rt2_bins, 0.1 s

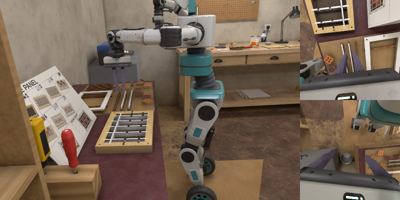R 310 -208 281, 0 0 -100, 0 100 0, 128. L 395 428 109, 0 1 -100, 97 24 1, 22. Base. Camera -19 1447 450, 23 -91 -35, -97 -23 -5

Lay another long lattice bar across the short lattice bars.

0 128 128 128 128 128 128 0 131 114 118 128 127 129 210 128 128 128
